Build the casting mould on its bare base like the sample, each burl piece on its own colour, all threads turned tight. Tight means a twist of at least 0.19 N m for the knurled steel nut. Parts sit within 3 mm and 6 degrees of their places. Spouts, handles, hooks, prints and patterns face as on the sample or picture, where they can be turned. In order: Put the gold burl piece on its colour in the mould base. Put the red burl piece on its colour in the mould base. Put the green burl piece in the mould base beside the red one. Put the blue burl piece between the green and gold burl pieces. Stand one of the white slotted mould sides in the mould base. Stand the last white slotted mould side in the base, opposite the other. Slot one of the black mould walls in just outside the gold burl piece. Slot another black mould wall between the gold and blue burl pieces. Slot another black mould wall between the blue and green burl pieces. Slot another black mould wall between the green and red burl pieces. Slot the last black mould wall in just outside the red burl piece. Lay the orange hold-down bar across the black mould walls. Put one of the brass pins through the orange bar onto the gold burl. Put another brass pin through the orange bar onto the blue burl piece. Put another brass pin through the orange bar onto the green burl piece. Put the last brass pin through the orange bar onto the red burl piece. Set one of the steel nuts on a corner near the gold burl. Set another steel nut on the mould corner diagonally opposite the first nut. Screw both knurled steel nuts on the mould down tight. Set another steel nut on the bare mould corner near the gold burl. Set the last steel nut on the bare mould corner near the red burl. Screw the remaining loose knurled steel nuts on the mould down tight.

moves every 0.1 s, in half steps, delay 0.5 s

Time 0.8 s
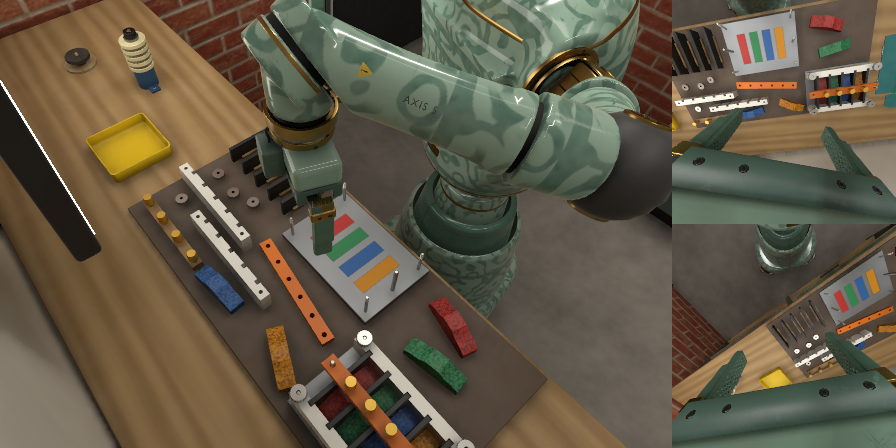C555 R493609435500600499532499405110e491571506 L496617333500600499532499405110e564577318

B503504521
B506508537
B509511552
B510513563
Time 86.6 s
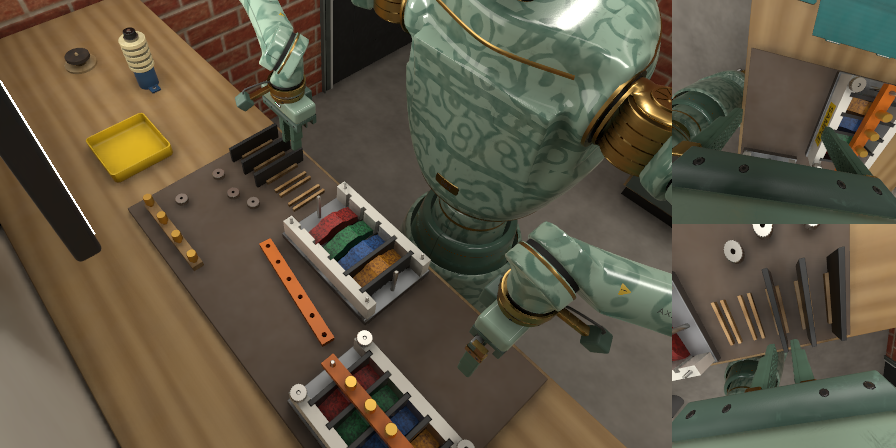C555 R482680424499600499436500577020e464620495 L561664311500600500423500436110e630613293

R500510500
hold
hold
hold
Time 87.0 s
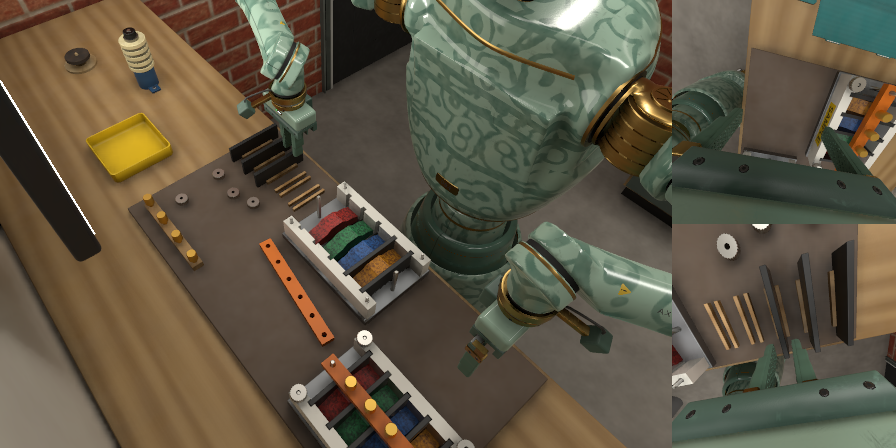C555 R482685424499600499436500577023e464622494 L561664311500600500423500436110e630613293

R500498500500500500477
hold
hold
R502500501
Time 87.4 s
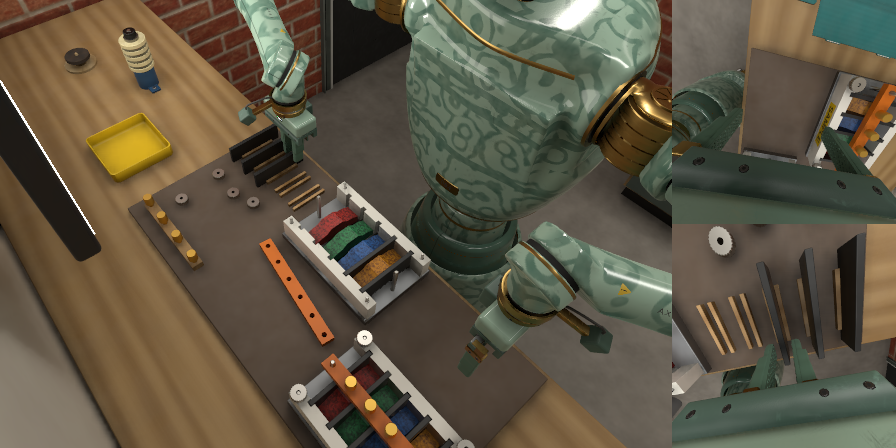C555 R482688424500600500436500577023e464623494 L561664311500600500423500436110e630613293

R502494501
R502486501
R501468498
R501448498
R510438488
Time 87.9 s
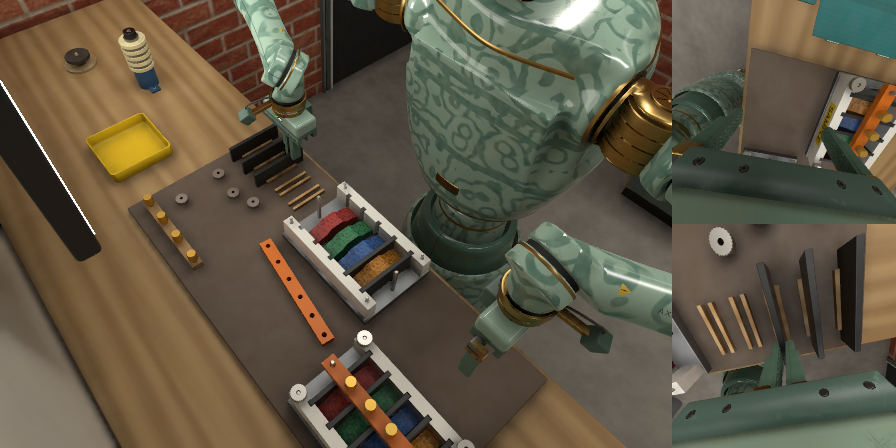C555 R482688424500600500436500577007e464623493 L561664311500600500423500436110e630613293

R526440467
R541450446
R552466429
R560476420
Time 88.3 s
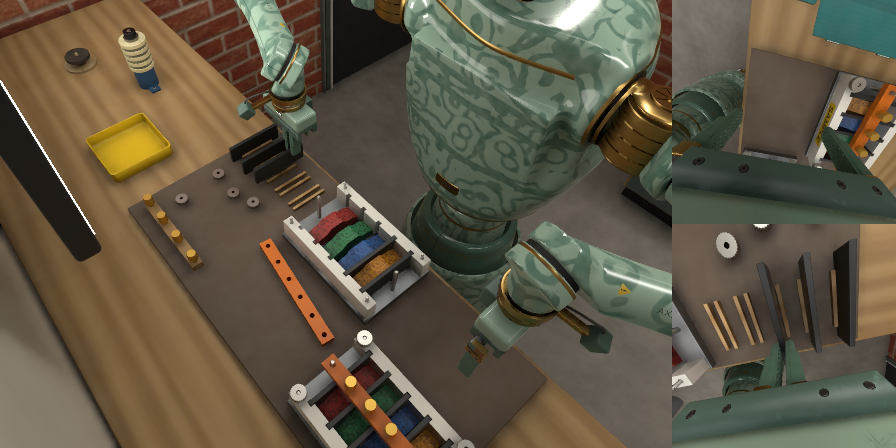C555 R482683424500600499436500577007e464622494 L561664311500600500423500436110e630613293

R563478417
R561478418
R561480418
R561480418
